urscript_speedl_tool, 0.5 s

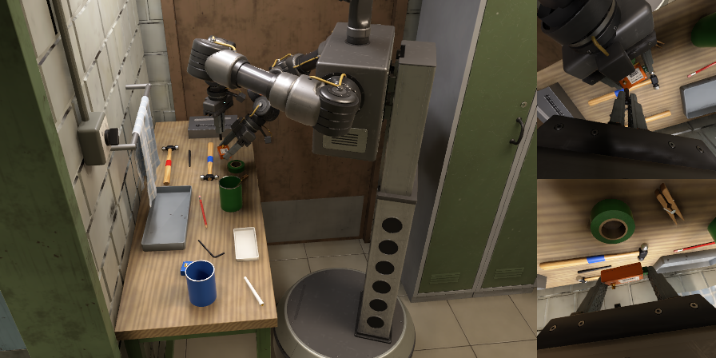R -161 886 1484, -71 68 -18, 25 0 -97, 69. L -175 810 1502, 0 100 1, -51 1 -86, 7. Base. Camera 971, 0 56 83, 100 1 0

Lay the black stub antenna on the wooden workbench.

speedl(in_tool([0.000, 0.000, 0.000, 0.00, 0.00, 0.00]), a=5) # right
rq_move(118) # right
speedl(in_tool([0.070, 0.140, -0.096, 0.17, -0.21, 0.31]), a=5) # left
rq_move(255) # left
set_base([0.000, 0.000, 0.000])
